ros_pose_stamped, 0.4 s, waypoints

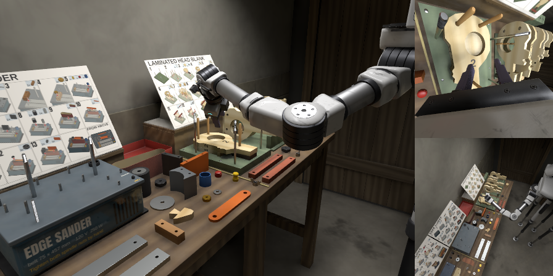R 775 127 962, 28 -56 -78, 23 -75 62, 45. Base. Camera 110 920 1248, 64 -69 -33, -74 -67 -2
pose: {position: {x: 0.7752, y: 0.1270, z: 0.9621}, orientation: {x: 0.930, y: 0.155, z: 0.100, w: 0.318}}
gripper: {position: 0.0453}
base: {forward: 0.0000, left: 0.0000, turn_left: 0.000}

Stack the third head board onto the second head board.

pose: {position: {x: 0.7872, y: -0.0081, z: 0.9921}, orientation: {x: 0.977, y: 0.073, z: 0.166, w: 0.110}}
gripper: {position: 0.0273}
base: {forward: 0.0001, left: 0.0001, turn_left: 0.000}
